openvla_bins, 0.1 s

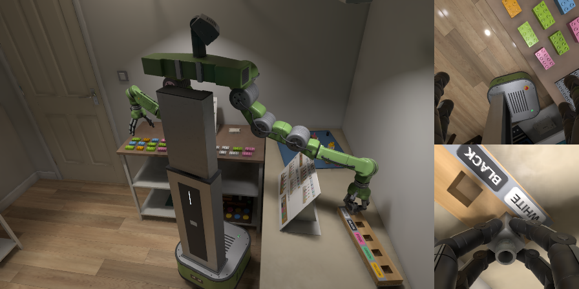R 665 304 1288, 9 82 57, -73 -33 60, 6, tips 19 -12 146, 18 11 146, -18 11 146, -18 -12 145. L -496 -103 1758, 5 84 54, 74 -40 55, 126, tips 18 74 147, 18 -74 147, -18 -74 147, -18 74 147. Base. Camera 1061, -5 -84 -54

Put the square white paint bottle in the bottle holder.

128 130 129 128 128 128 0 128 128 128 128 128 128 128 128 128 128 128 128 128 128 128 128 128 128 255 128 128 128 128 128 128 128 128 128 128 128 128 128 128 128
